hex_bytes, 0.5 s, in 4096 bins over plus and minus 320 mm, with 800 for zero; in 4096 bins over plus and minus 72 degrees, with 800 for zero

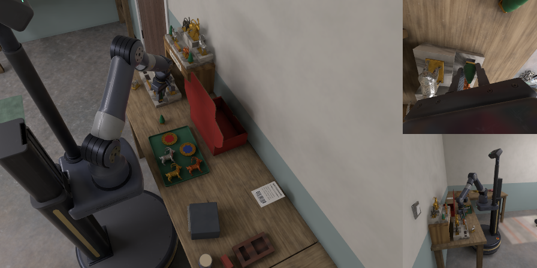R -196 1089 1092, -16 98 6, -56 -4 -83, 29. Base. Camera 1147, 1 79 61, 100 -2 0

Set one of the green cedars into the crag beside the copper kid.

806805805800800800FFF800800800
